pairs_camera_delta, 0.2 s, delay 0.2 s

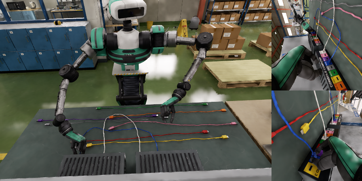R -308 354 806, 5 98 -17, 99 -3 15, 3, tips 21 34 124, 16 59 126, 7 45 62, -10 43 56, -22 42 51. L 184 171 843, 2 97 -25, 100 -3 -1, 9, tips 15 -30 124, 15 -64 125, 7 -43 74, -10 -40 66, -22 -39 60. Base. Camera 795, -3 -81 -59

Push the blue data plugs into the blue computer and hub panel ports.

R: position x=-1 y=+5 z=-10 rotation rx=-0.8 ry=-0.4 rz=+0.5 grip=-3 thumb thumb_x=+0 thumb_y=+36 thumb_z=-18 index index_x=+8 index_y=-38 index_z=-22 middle middle_x=+0 middle_y=+0 middle_z=+1 ring ring_x=-1 ring_y=+0 ring_z=+0 little little_x=+0 little_y=+0 little_z=+0 | L: position x=+0 y=+2 z=-1 rotation rx=+0.2 ry=+0.0 rz=+0.0 thumb thumb_x=+0 thumb_y=+0 thumb_z=+0 index index_x=+0 index_y=+0 index_z=+0 middle middle_x=+0 middle_y=+0 middle_z=-1 ring ring_x=+0 ring_y=+0 ring_z=-1 little little_x=+0 little_y=+0 little_z=+0 | base forward=+0 left=+0 turn_left=+0.0
